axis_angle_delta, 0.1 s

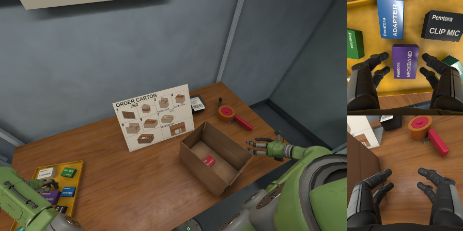R 407 -491 115, 66 33 -68, 22 -94 -25, 56, tips 18 -36 146, 18 36 147, -18 36 147, -18 -36 147. L 360 536 29, 0 -1 -100, -99 17 0, 72, tips 18 44 147, 18 -44 147, -18 -44 147, -18 43 147. Base. Camera 108 -12 804, 63 -12 -77, -18 -98 0

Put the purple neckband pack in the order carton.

right position: 0.0 0.0 0.0; rotation: 0.92 -0.40 -0.05 0.2; gripper: 5.5; thumb: 0.0 -0.1 0.0; index: 0.0 0.0 0.0; middle: 0.0 0.0 0.0; ring: 0.0 0.0 0.0
left position: 0.0 0.0 -0.6; rotation: 0.85 -0.53 0.01 0.5; gripper: 7.2; thumb: 0.0 -0.1 0.0; index: 0.0 0.0 0.0; middle: 0.0 0.0 0.0; ring: 0.0 0.0 0.0
base: 0.0 0.0 0.0
